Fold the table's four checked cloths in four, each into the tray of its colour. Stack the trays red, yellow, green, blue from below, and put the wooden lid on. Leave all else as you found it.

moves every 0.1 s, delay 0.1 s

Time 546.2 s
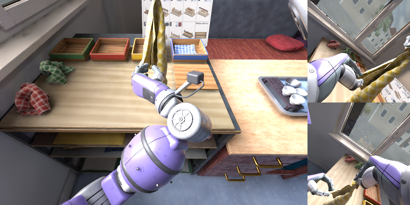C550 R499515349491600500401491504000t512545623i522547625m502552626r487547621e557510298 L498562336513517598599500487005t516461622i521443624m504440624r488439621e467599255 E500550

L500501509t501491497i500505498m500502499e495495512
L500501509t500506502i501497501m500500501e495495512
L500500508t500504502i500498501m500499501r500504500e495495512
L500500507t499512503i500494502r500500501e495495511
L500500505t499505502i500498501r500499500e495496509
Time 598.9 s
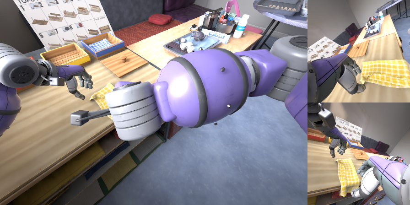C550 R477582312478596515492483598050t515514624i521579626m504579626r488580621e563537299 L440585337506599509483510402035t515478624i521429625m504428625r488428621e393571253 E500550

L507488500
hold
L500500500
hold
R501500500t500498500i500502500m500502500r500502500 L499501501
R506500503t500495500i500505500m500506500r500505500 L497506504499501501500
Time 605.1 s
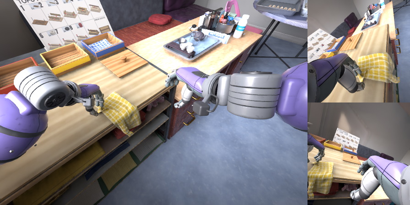C550 R516577323469592525473467590060t515510624i521584626m504585626r488585621e611532269 L449598325499600499493498400024t515471624i521433625m504430625r488433621e399578253 E500550

L499500502501485498500t499508502i500497501m500500501
L499500502500485499500m500500501
L500500501500484499500
L500502501500484499500m500501500
L500503501501485499500
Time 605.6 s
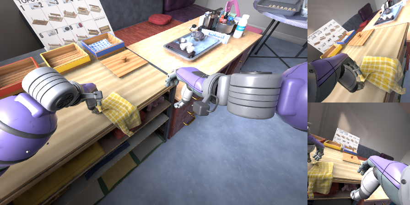C550 R516577323469592525473467590060t515510624i521584626m504585626r488585621e611532269 L449598326502600500520500402023t515472624i521434625m504433626r488433621e403582255 E500550

L500502501501487499500
L500502500500490500500
Le502500504
hold
R500500500 L500500500500500500500
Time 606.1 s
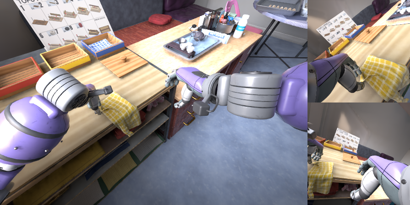C550 R516577323469592525473467590060t515510624i521584626m504585626r488585621e611532269 L449599327503600501538500408024t515473624i521434625m504434625r488433621e408585257 E500550

hold
hold
L500503500
L500505500
L500506500
L500506500
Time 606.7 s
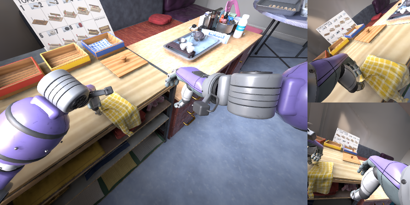C550 R516577323469592525473467590060t515510624i521584626m504585626r488585621e611532269 L449600327503600501539500408024t515473624i521434625m504434625r488433621e408585256 E500550

L500506500
L500506500
L500506500
L500507500
L500506500
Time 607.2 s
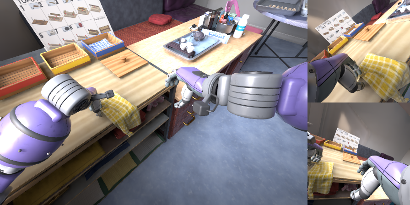C550 R516577323469592525473467590060t515510624i521584626m504585626r488585621e611532269 L449603327503600501539500408024t515473624i521434625m504434625r488433621e408585255 E500550

L500500500
hold
hold
hold
hold
hold
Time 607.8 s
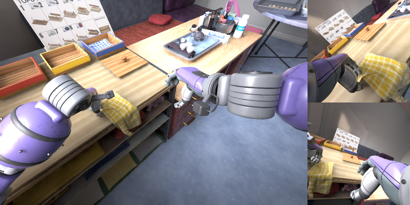C550 R516577323469592525473467590060t515510624i521584626m504585626r488585621e611532269 L449603327503600502539500408023t515473624i521434625m504434625r488433621e408585255 E500550

Lt500498500i500502500m500503500r500502500
Lt500496500i500504500m500505500r500505500
hold
Lt500496500i500504500m500505500r500505500
Lt500497500i500504500m500505500r500505500
Lt500497500i500504500m500505500r500505500
Lt500496500i500505500m500505500r500505500
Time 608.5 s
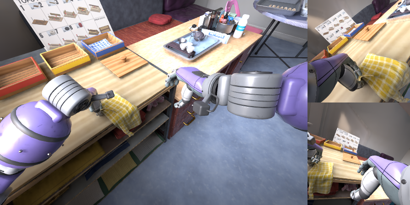C550 R516577323469592525473467590060t515510624i521584626m504585626r488585621e611532269 L449603327503600502539500408013t515468624i521438625m504441625r488439622e408585255 E500550

Lt500496500i500505500m500505500r500505500
Lt500496500i500505500m500505500r500505500
Lt500496500i500505500m500505500r500505500
Lt500496500i500505500m500505500r500505500
Lt500495500i500506500m500505500r500505500
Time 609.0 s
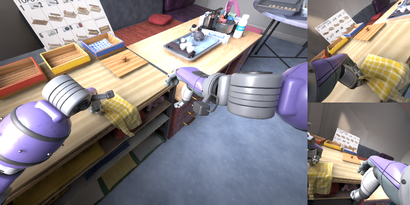C550 R516577323469592525473467590060t515510624i521584626m504585626r488585621e611532269 L449603327503600502539500408002t515463624i521445626m504447625r488446622e408585255 E500550

Lt500494500i500507499r500505500
Lt500493499i500507498m500503499r500503500
Lt501488496i499508497m500504498
Lt504472488i498515493m501509495
Lt506458477i497523488m502513492
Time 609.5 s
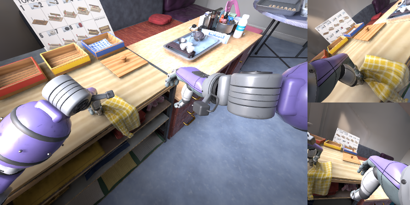C550 R516577323469592525473467590060t515510624i521584626m504585626r488585621e611532269 L449603327503600502539500408000t514462626i521451625m504452626r488453622e408585255 E500550

Lt508455474i497524487m502514492
hold
L500501500t510461476
hold
hold
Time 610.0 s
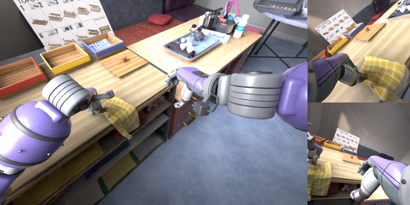C550 R516577323469592525473467590060t515510624i521584626m504585626r488585621e611532269 L449603327503600501538500408000t511456623i521458623m503451626r488453622e408585255 E500550

hold
L500500500
hold
hold
L499498501500502500500
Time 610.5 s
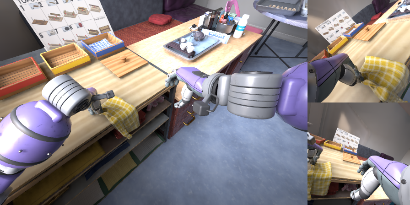C550 R516577323469592525473467590060t515510624i521584626m504585626r488585621e611532269 L449603327503600501538500408000t511456623i521458623m503451626r488453622e408585255 E500550

L498495502500503500500
L497492504500505499500
L496490504500507499500
L494489505500508499500
L494489505500508499500
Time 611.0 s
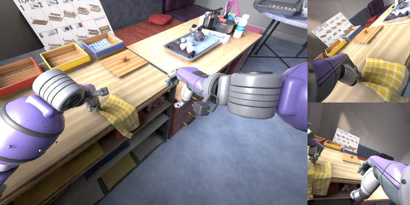C550 R516577323469592525473467590060t515510624i521584626m504585626r488585621e611532269 L448599328504600501530500405000t511456623i521458623m503451626r488453622e406584255 E500550

L494490505501508499500
L494490506501508500500
L493490506502507500500
L494491506502505499500
L493492506503505499500
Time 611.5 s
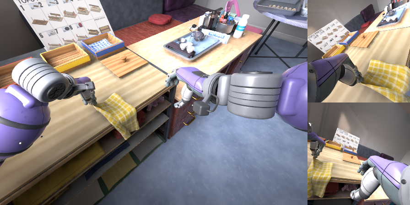C550 R516577323469592525473467590060t515510624i521584626m504585626r488585621e611532269 L445594331505600502518501402000t511456623i520458623m503451626r488453622e401580255 E500550

L493492506503505499500
L492492506503505499500
L492492507503505499500
L492493507503505499500
L491493507502505499500
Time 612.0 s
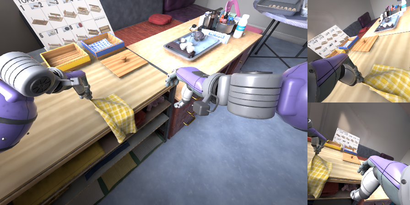C550 R516577323469592525473467590060t515510624i521584626m504585626r488585621e611532269 L441590335507600507509506401000t511456623i520458623m503450626r488453622e398577254 E500550

L493495506502504500500
L495496505502503500500
L497498502
hold
L500500500
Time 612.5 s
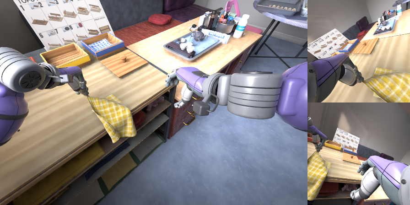C550 R516577323469592525473467590060t515510624i521584626m504585626r488585621e611532269 L438588337508599509504509400000t511455623i520458622m503450626r488453622e396575253 E500550

hold
hold
hold
hold
hold
